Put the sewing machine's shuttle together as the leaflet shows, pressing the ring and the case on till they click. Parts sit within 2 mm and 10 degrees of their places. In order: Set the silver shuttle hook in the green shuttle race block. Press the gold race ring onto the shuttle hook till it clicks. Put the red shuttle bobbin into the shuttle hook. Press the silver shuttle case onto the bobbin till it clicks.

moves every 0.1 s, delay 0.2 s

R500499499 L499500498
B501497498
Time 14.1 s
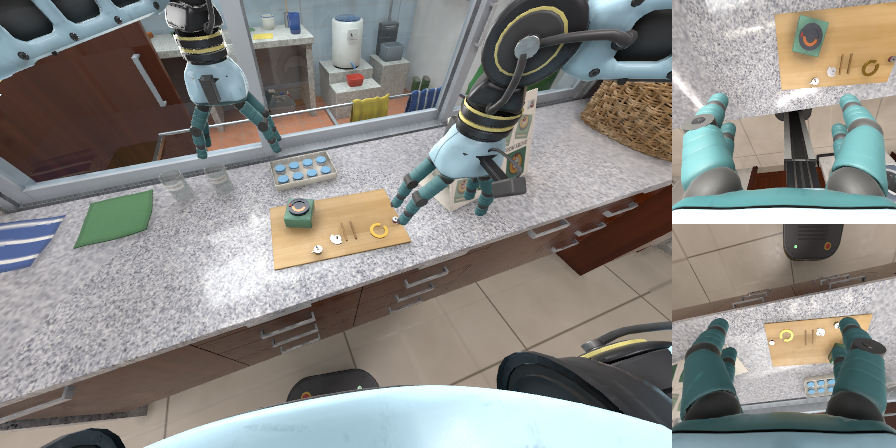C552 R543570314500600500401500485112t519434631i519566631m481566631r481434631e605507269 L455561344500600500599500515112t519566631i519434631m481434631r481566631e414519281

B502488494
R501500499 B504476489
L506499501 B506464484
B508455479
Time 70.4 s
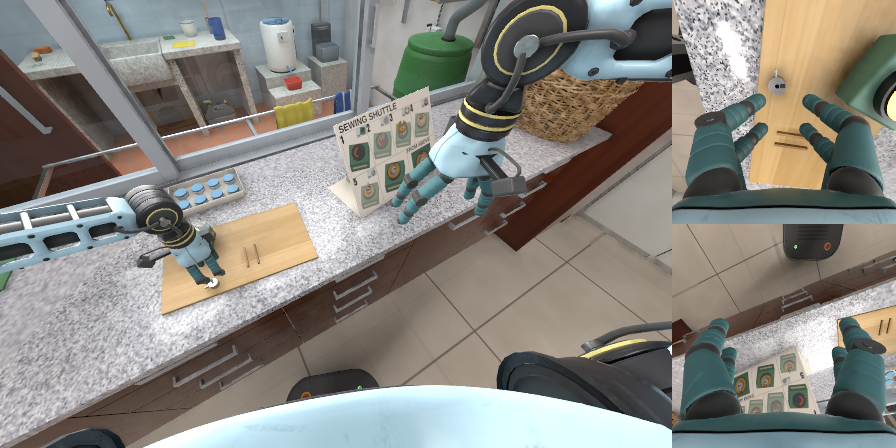C552 R543569314500600500401500485112t519434631i519566631m481566631r481434631e605507269 L421630315500600500443500582037t518527631i519473631m481473631r481527631e380545257

hold
hold
hold
hold
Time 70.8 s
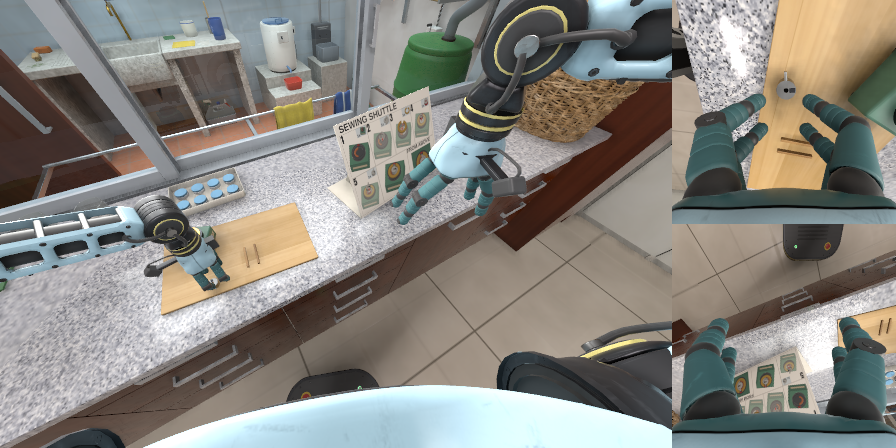C552 R543569314500600500401500485112t519434631i519566631m481566631r481434631e605507269 L423634313500600499439501579037t518527631i519473631m481473631r481527631e380547258

hold
L500505499500499500500
L500509499501498500500
L499512500500497500500
L499513500500497500500
L499512500
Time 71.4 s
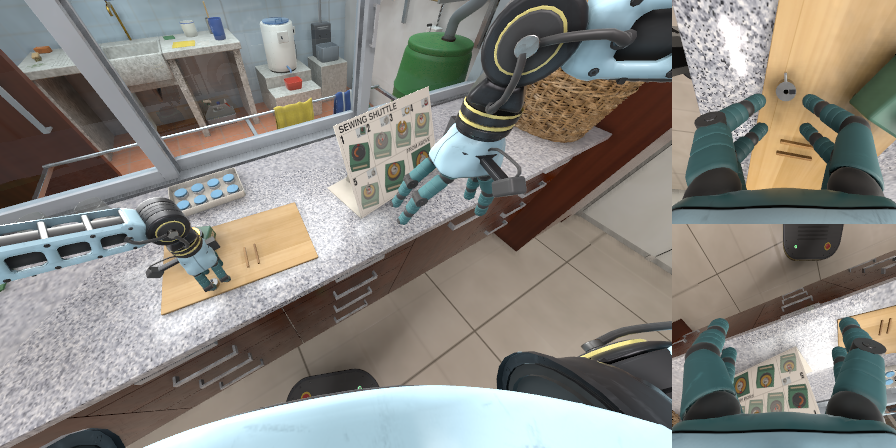C552 R543569314500600500401500485112t519434631i519566631m481566631r481434631e605507269 L423636313500600500438501578037t518527631i519473631m481473631r481527631e381547258

L500511500e501510503
L500510499e500511501
L500508499e499511500
hold
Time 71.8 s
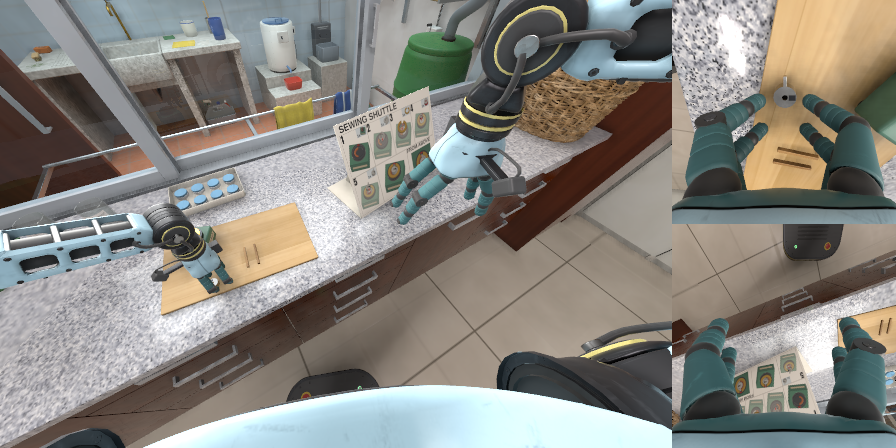C552 R543570314500600500401500485112t519434631i519566631m481566631r481434631e605507269 L422640313500600499436501577037t518527631i519473631m481473631r481527631e381549259

hold
hold
Lt500495500i500505500m500505500r500496500
hold
Lt500495500i500505500r500495500
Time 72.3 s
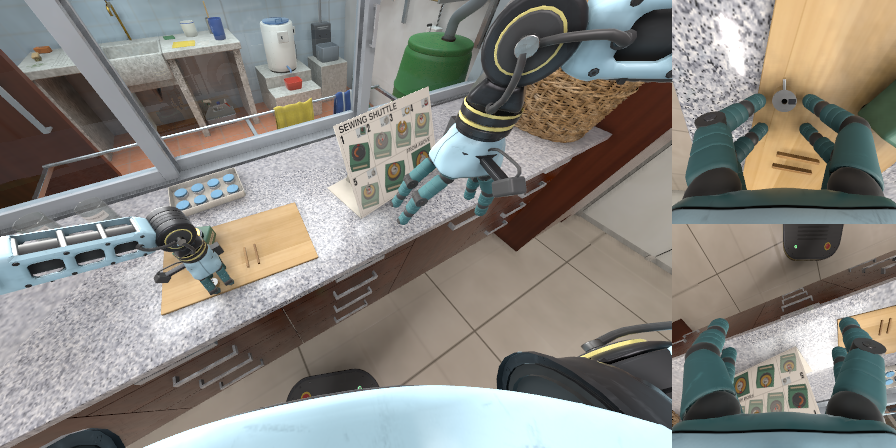C552 R543570314500600500401500485112t519434631i519566631m481566631r481434631e605507269 L422642313500600499436501577037t518527631i519473631m481473631r481527631e381552259

Lt500495500i500505500m500505500r500496500
Lt500495500i500505500m500505500r500496500
Lt500495500i500505500r500496500
Lt500497500i500502500m500505500r500496500
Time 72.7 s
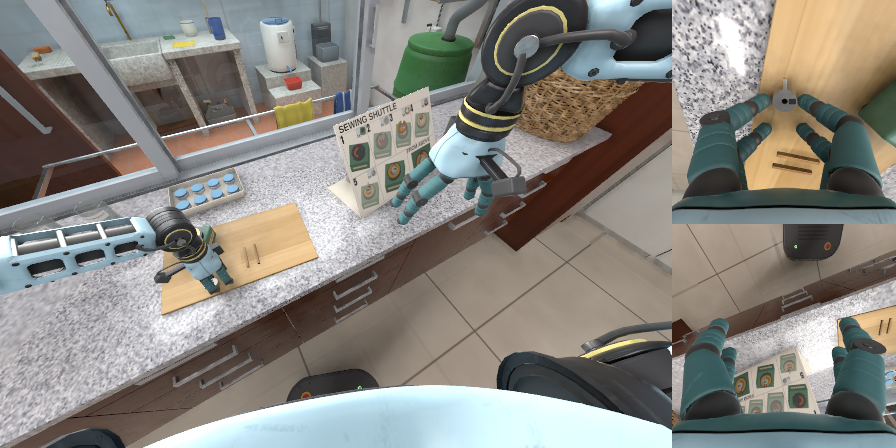C552 R543570314500600500401500485112t519434631i519566631m481566631r481434631e605507269 L422642313500600500436501577026t518521631i519479631m481478631r481522631e381552259

Lt500500499i500500499m500505500r500496500
Lr500496500
Lm500505500r500499500
Lm500505500r500502500
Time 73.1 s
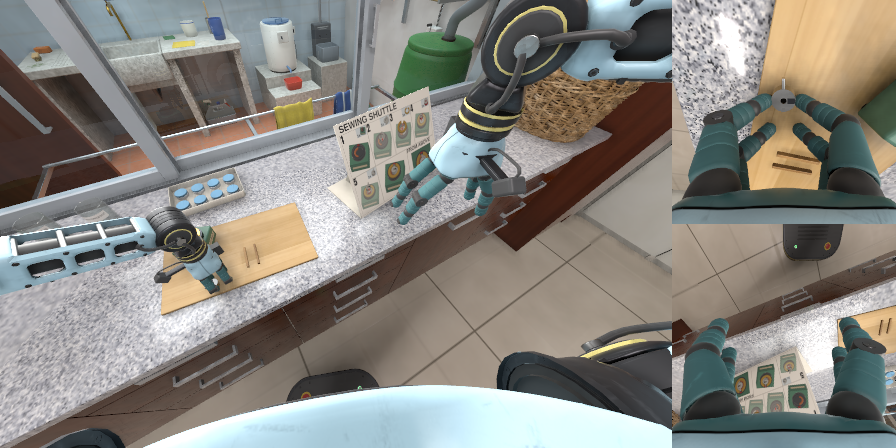C552 R543570314500600500401500485112t519434631i519566631m481566631r481434631e605507269 L422642313500600500436501577022t518518631i519480632m481484631r481518631e381552259

Lt500501500i500499500
Lm500505500
Lm500505500
hold
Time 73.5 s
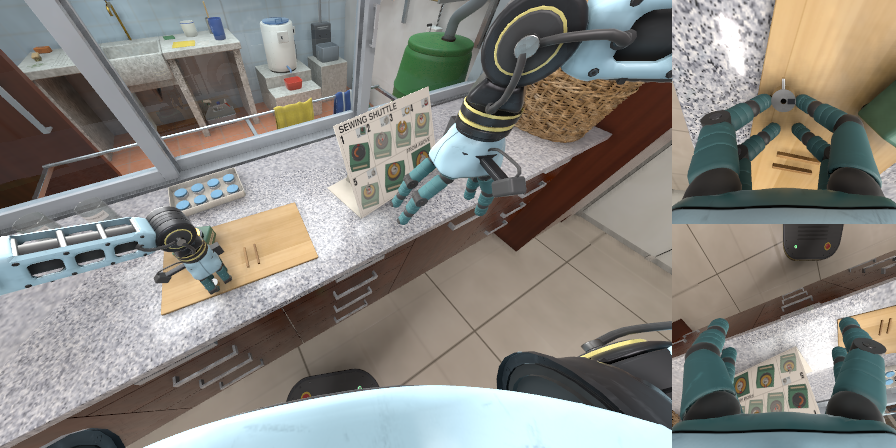C552 R543570314500600500401500485112t519434631i519566631m481566631r481434631e605507269 L422642313500600500436501577024t518519631i519480631m481489631r481517631e381552259

Lt500501500
Lt500496499i500506498m500505497r500494498
Lt500496500i500504500m500503500r500496500
hold
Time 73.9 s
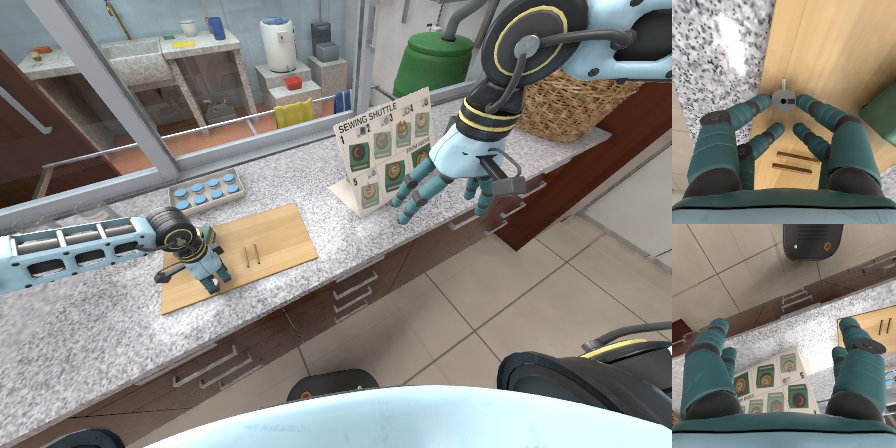C552 R543570314500600500401500485112t519434631i519566631m481566631r481434631e605507269 L422642313500600500436501577025t518520631i519479631m481493631r481518631e381552259

Lt500502501i500498501r500498501
Lm500500501r500497501
Lr500496500
Lr500495500
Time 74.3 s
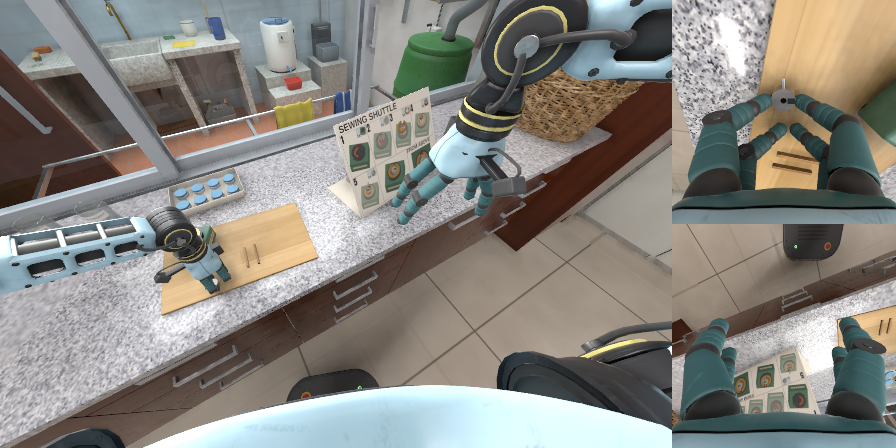C552 R543570314500600500401500485112t519434631i519566631m481566631r481434631e605507269 L422642313500600500436501577022t518518631i519480631m481496631r481515631e381552259

Lr500495500
Lr500495500
Lr500495500
Lt500498499i500502499m500502499r500498499
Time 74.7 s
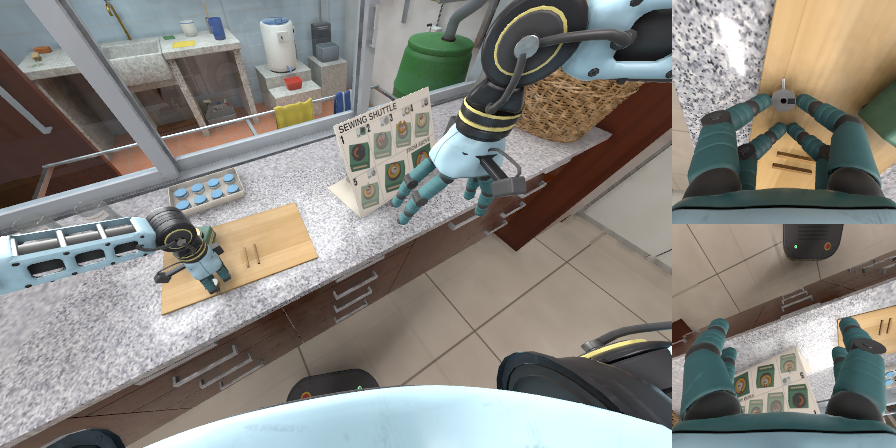C552 R543570314500600500401500485112t519434631i519566631m481566631r481434631e605507269 L422642313500600500436501577025t518520631i519479631m481496631r481510631e381552259

Lt500494498i500508497m500508496r500492496
Lt500495500i500505500m500501499r500496499
Lt500501500i500500501m500502499r500498499
Lt500497499i500506499m500508497r500492497
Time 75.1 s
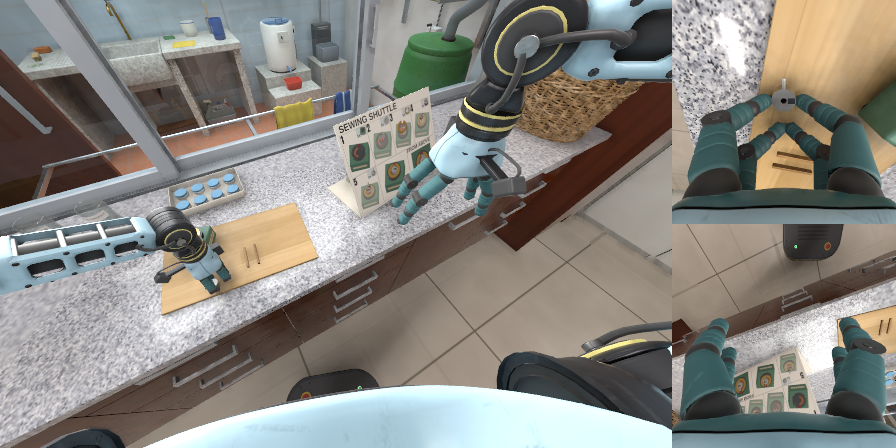C552 R543570314500600500401500485112t519434631i519566631m481566631r481434631e605507269 L422642313500600500436501577022t518519631i519480631m481495631r481508631e381552259

Lt500493497i500513495m500515493r500486494
Lt500490496i500516493m500518490r500483491
L500497499i500515494m500517491
L500494499t500490497m500517491
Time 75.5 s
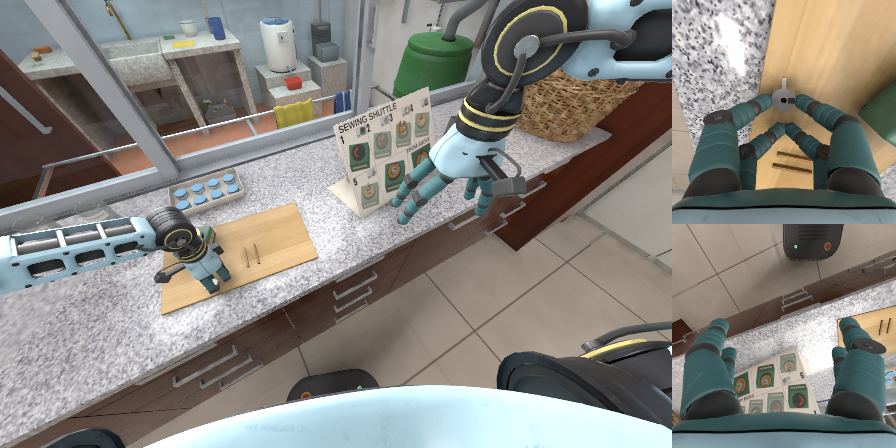C552 R543570314500600500401500485112t519434631i519566631m481566631r481434631e605507269 L422642313500600500436501577020t518518631i519482631m481496631r481508631e381552259

L500490499
L501487499
L501484499
L500483499
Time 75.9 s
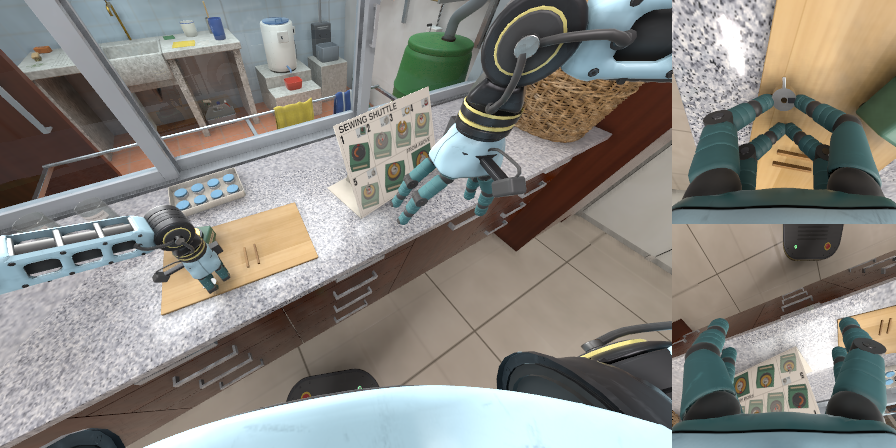C552 R543570314500600500401500485112t519434631i519566631m481566631r481434631e605507269 L422640313500600500436501577019t518517630i519482630m481496631r481507631e381551258

L500485499
L500488499
hold
hold
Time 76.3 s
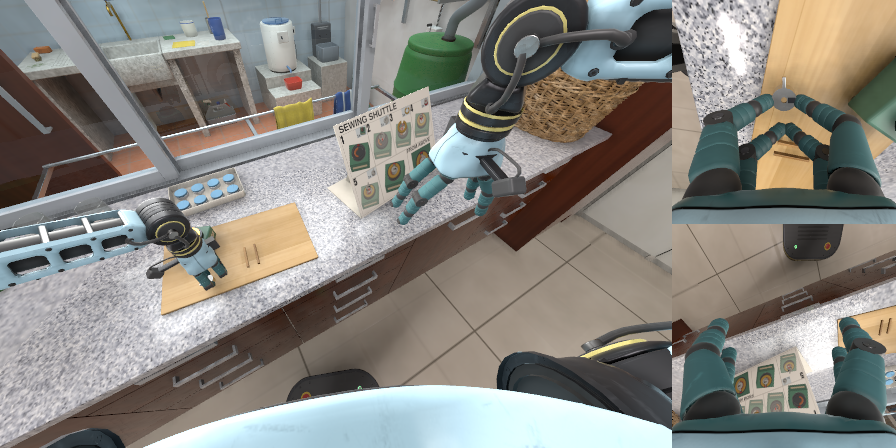C552 R543570314500600500401500485112t519434631i519566631m481566631r481434631e605507269 L422635313500600500436501577019t518517630i519482630m481496631r481507631e380550257

hold
hold
L499496500500501500500
L498492502500503500500
L496484505500506500500
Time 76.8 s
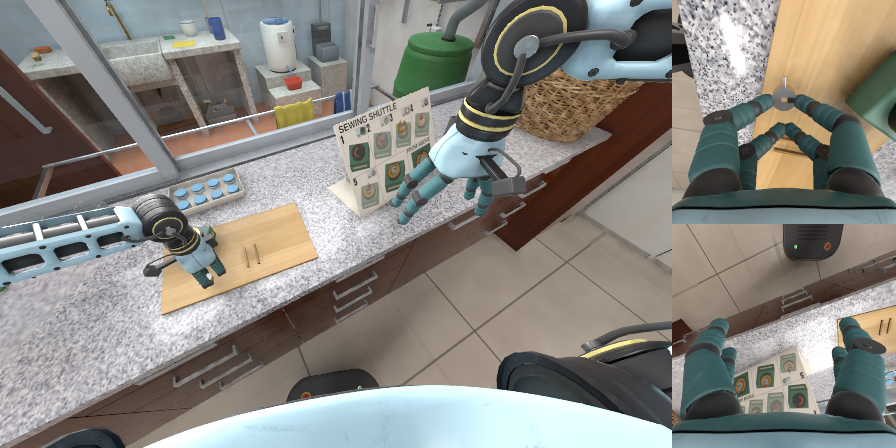C552 R543570314500600500401500485112t519434631i519566631m481566631r481434631e605507269 L422634313501600500436501577019t518517630i519482630m481496631r481507631e380549256

L494477509500510500500
L488473517500514500500
L482473524500517501500
L477479532500519501500
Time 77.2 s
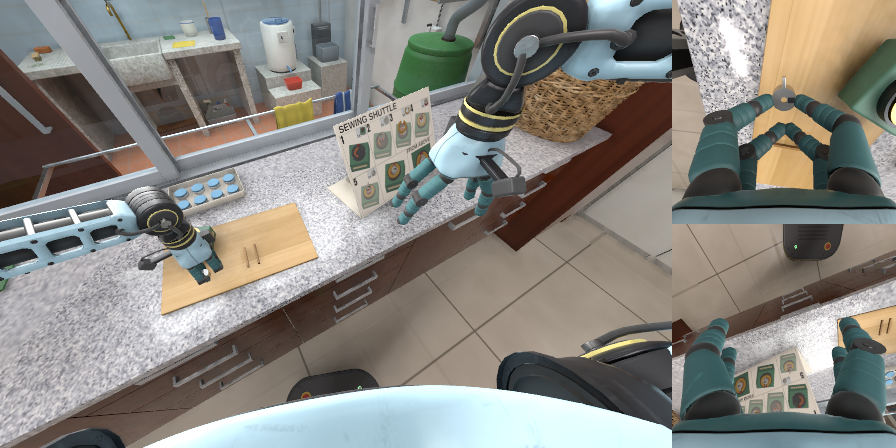C552 R543570314500600500401500485112t519434631i519566631m481566631r481434631e605507269 L421630314501600499440501580019t518517630i519482630m481496631r481507631e379548256

L474487536501520500500
L472493539501520500500e511498520
L472498538501520500500e513498522
L474500534501517501500
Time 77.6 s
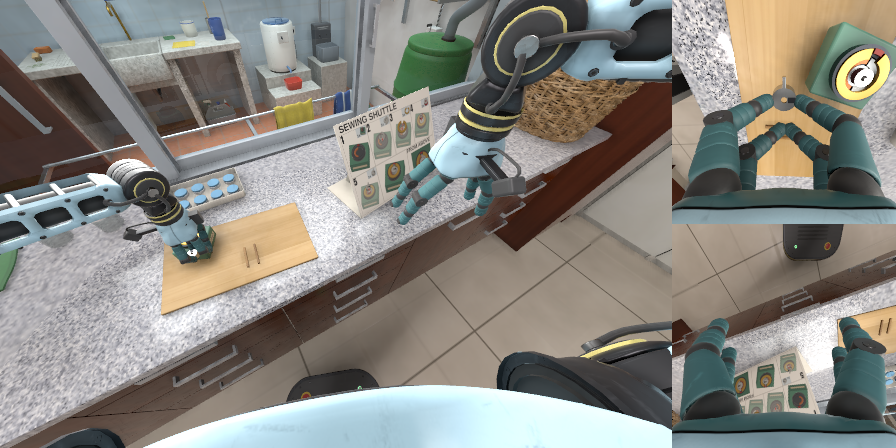C552 R543570314500600500401500485112t519434631i519566631m481566631r481434631e605507269 L414622325500600499460501591019t518517630i519482630m481496631r481507631e381546259

L478503527501515501500
L485504519501511501500
L491505511501507501500
L496504505
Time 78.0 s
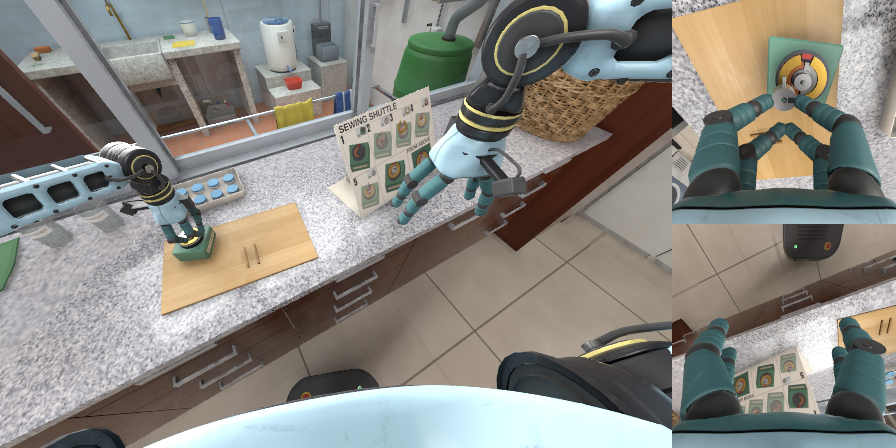C552 R543569314500600500401500485112t519434631i519566631m481566631r481434631e605507269 L405622337501600499480501598019t518517630i519482630m481496631r481507631e385546265

hold
hold
hold
L500500499
